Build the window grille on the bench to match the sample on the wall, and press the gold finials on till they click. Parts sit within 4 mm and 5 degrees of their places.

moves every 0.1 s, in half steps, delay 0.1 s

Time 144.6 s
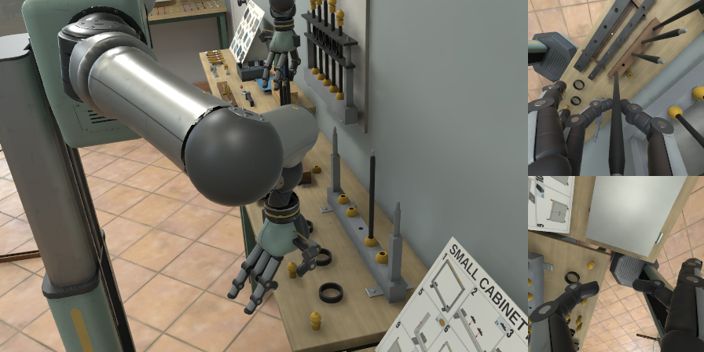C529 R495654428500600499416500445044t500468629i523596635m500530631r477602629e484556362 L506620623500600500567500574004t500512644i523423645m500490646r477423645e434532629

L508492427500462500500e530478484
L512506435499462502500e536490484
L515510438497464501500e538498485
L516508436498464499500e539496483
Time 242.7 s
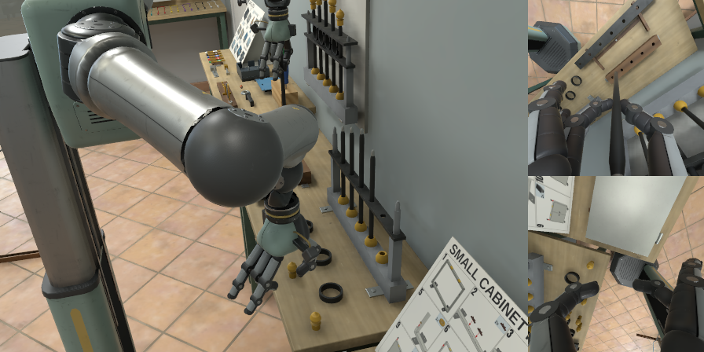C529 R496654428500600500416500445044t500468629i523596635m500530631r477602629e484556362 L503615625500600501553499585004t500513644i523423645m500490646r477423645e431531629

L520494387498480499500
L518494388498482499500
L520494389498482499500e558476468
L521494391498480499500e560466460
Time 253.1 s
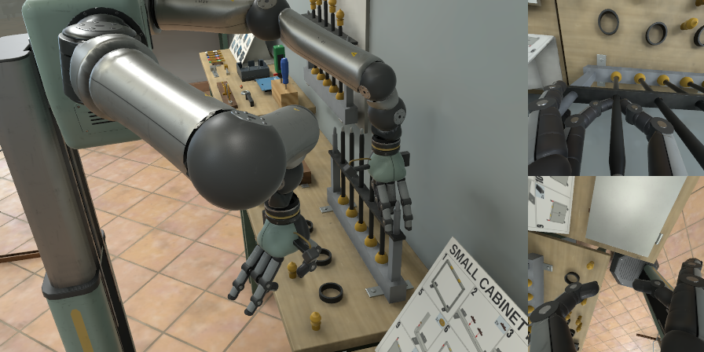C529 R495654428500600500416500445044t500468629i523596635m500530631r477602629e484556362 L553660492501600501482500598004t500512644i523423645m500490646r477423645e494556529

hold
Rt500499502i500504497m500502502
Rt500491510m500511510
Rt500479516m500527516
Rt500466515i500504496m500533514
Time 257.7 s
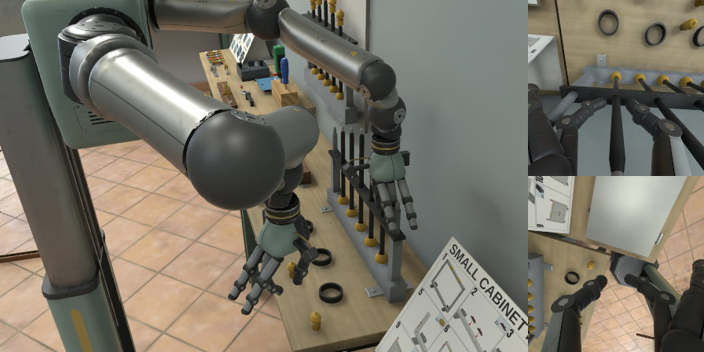C529 R496655428500600500416500445024t500478645i523602629m500520646r477601630e484556362 L553659492500600501482499598027t500524645i523398629m500478647r477398629e495555529

R510514522504502501500 L495408503
R509514524504504501500 L487400500499500502500
R511516524506504502500 L466406496
R513520527506504502500 L439430496
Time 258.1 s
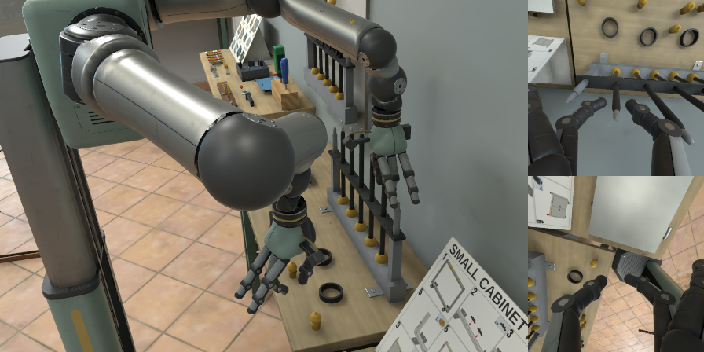C529 R498658433498600503415500447024t500478645i523602629m500520646r477601630e487558364 L552641492501600501482500598027t500524645i523398629m500478647r477398629e496543535

R515522528505504504500 L413464498500502500500e500462554
R515522532507504504500 L405494515500504500500
R517522533508504502500 L419508550499510502500
R517524533508504502500 L433514580499514502500
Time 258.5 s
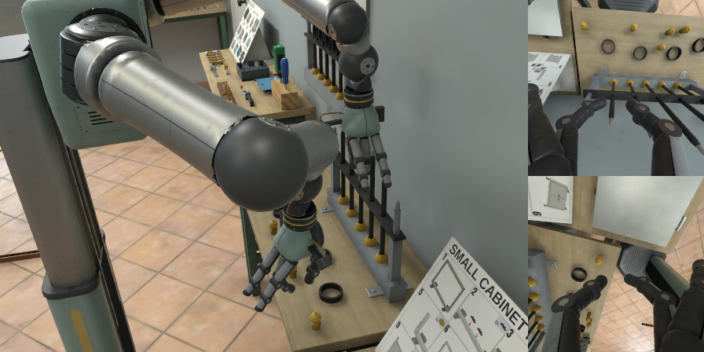C529 R502663439496600508414500450024t500478645i523602629m500520646r477601630e491561368 L536632492501600501483499599027t500524645i523398629m500478647r477398629e495534549

R519524533508504502500 L442516593499516502500
R519524533508504502500 L443518595501516503500e481494588
R516522530508506502500 L444516592501516503500
R516522528508506502500 L445514590500516500500
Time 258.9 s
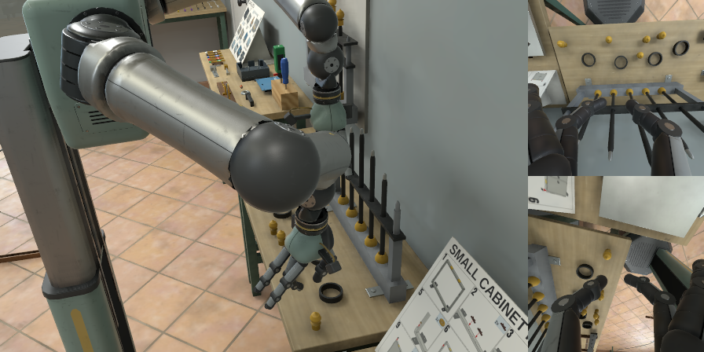C529 R506669446493599514412501452024t500478645i523602629m500520646r477601630e494565372 L522635510500600501495499600027t500524645i523398629m500478647r477398629e492533570

R516524528508504502500 L444514592500516500500
R516524530506504502500 L446514592500516500500
R517522533506504502500 L444516594499516502500e455502578
R517522533508504502500 L444516594501516503500e449496578
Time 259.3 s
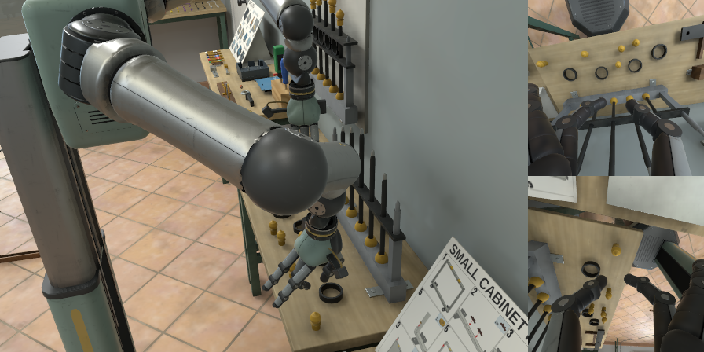C529 R510675452492598519410501456024t500478645i523602629m500520646r477601630e497569376 L510639530501600500507500600027t500524645i523398629m500478647r477398629e484533590

R518524531508504502500 L446514592500516500500e443502575
R516524528508506502500 L444516594500516500500e434508578
R516524530508506502500 L444516594500516500500e426508576
R516524530508504502500 L442516593502516501500e421520572
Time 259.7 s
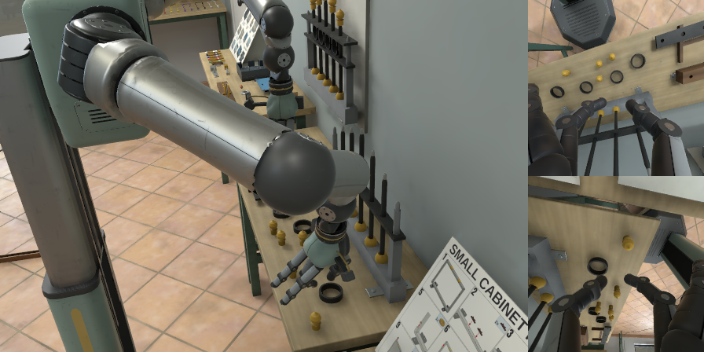C529 R514680459490596525409501459024t500478645i523602629m500520646r477601630e499573381 L498642550500600500519500598027t500524645i523398629m500478647r477398629e470534608

R518522531508504502500 L444514592502516501500e410534573
R518524531506504502500 L445516590500516500500
R518524531506504502500 L444516594500516500500
R518522531508506502500 L444514592502516501500e393532549
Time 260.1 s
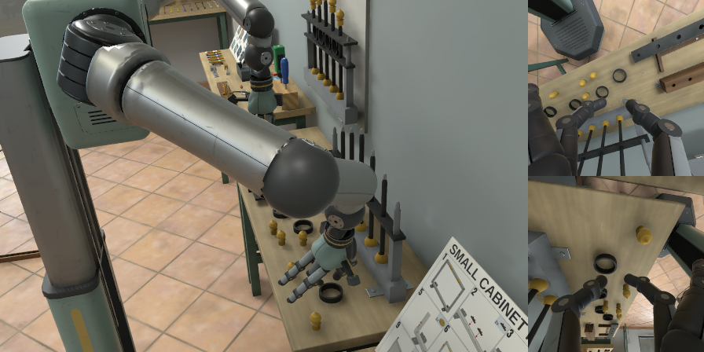C529 R518686466488595530407501462024t500478645i523602629m500520646r477601630e501578387 L486646570500600500532500595027t500524645i523398629m500478647r477398629e449539624

R516524528508506502500 L443516591502516501500
R517524526508504502500 L444516592502516501500
R514522523506504502500 L445514590502516501500
R512516521506504502500 L446514588500516500500
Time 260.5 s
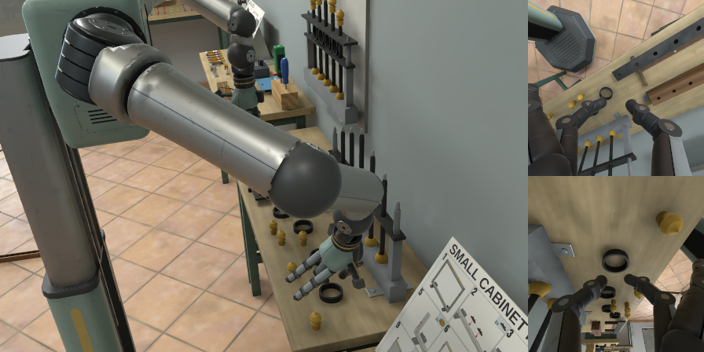C529 R522691473487593535406500466024t500478645i523602629m500520646r477601630e503582393 L474650591500600500543500590027t500524645i523398629m500478647r477398629e423546633

R510514516 L445516590500516500500
R507510513504502501500 L450514581502514501500
R507510511504502501500 L460510563502512501500
R508508509 L476504537502508501500
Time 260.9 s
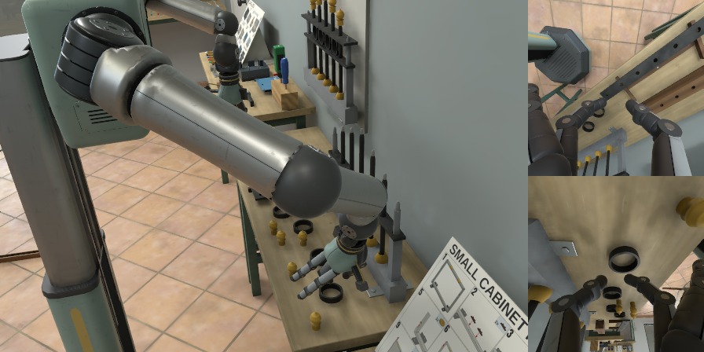C529 R524695478486591539405500468024t500478645i523602629m500520646r477601630e503585397 L462654610500600500553500585027t500524645i523398629m500478647r477398629e399551633

L489500515
hold
R499500497 L499498497
hold
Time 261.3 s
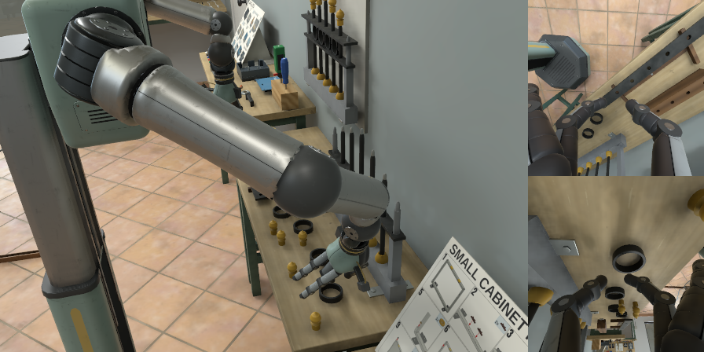C529 R525696479486591539405499468024t500478645i523602629m500520646r477601630e504586399 L459654616500600500556500583027t500524645i523398629m500478647r477398629e395552633

hold
hold
R499498497 L500498494
L502498492
hold
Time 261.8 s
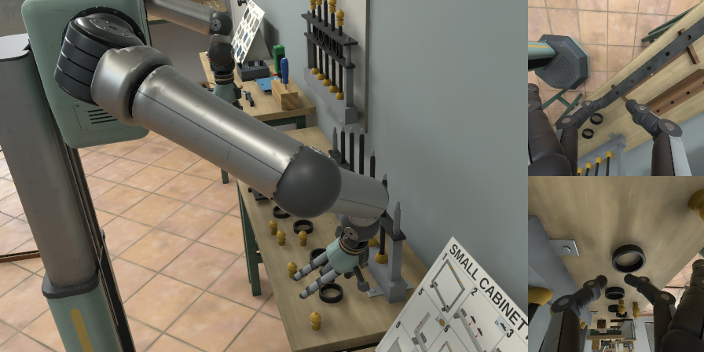C529 R525696479486591539405500468024t500478645i523602629m500520646r477601630e504586399 L459654615500600500556500583027t500524645i523398629m500478647r477398629e395552633

hold
hold
R499510497503500499500t500504500m500497500
R501522496t500505500m500496500
